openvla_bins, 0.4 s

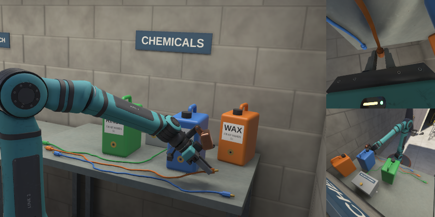R 175 234 1167, 71 70 4, 15 -21 97, 22. Camera 520, 6 -98 -20

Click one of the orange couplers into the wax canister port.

175 106 137 139 65 133 0
